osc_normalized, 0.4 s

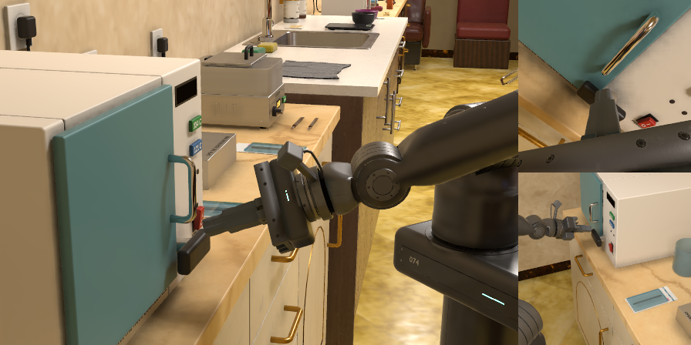R 607 55 107, 76 -56 -33, -16 -66 74, 0. Camera 1077 900 467, -52 -81 -29, -84 54 0

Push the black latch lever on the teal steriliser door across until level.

[-0.312, 0.232, 0.103, 0.001, 0.004, 0.139, 0.16]
